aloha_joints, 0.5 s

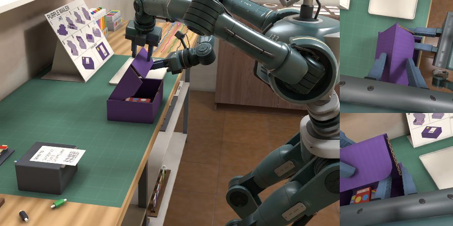R joints 113 23 -126 124 -158 85 125, 530 -93 126, 95 -5 -30, -6 -100 -4, 22. L joints 120 13 -114 74 -49 60 -44, 544 -29 184, 15 -40 -90, -98 3 -18, 42. Torso joints 291. Base. Camera 235 1382 615, 13 -90 -41, -99 -16 3
[2.098, 0.231, -1.993, 1.296, -0.861, 1.043, -0.760, 0.38, 1.977, 0.405, -2.198, 2.161, -2.752, 1.476, 2.189, 0.20, 0.291, 0.000, 0.000, 0.000]

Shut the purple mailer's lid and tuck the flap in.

[2.108, 0.248, -2.012, 1.352, -0.899, 0.981, -0.740, 0.38, 2.137, 0.665, -2.224, 2.386, -2.693, 1.230, 1.965, 0.20, 0.291, 0.000, 0.000, 0.000]
